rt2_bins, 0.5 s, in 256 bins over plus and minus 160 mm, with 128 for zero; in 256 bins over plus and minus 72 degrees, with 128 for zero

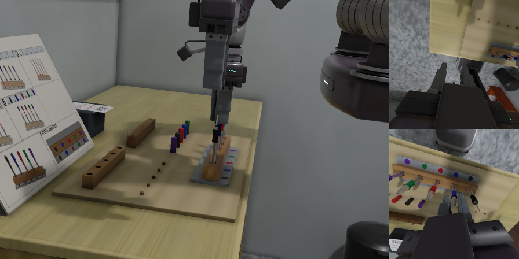R 360 55 136, 0 0 -100, -44 90 0, 19. L 347 321 256, 0 0 -100, 1 -100 0, 34. Base. Camera 256 1071 369, 15 -96 -25, -98 -17 9

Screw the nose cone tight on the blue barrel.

0 128 128 128 128 128 34 255 128 128 128 128 128 128 163 128 128 128
